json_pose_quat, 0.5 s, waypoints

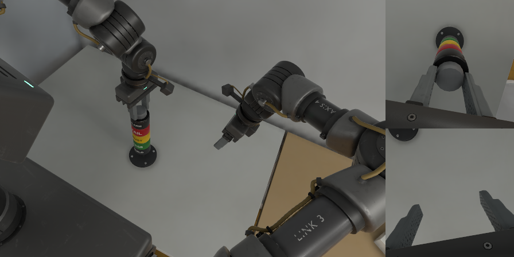R 533 -168 223, 3 26 -96, 100 -9 0, 84. L 443 77 261, 0 0 -100, -99 12 0, 38. Base. Camera 63 -226 863, 55 19 -81, 47 -87 11
{"right": {"position": [0.533, -0.168, 0.223], "rotation": [0.088, -0.731, -0.669, -0.099], "gripper": 0.084}, "left": {"position": [0.443, 0.077, 0.261], "rotation": [0.000, 0.662, -0.749, 0.001], "gripper": 0.038}, "base": [0.000, 0.000, 0.000]}

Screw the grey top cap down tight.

{"right": {"position": [0.533, -0.167, 0.222]}, "left": {"rotation": [0.000, 0.659, -0.752, 0.001], "gripper": 0.000}}
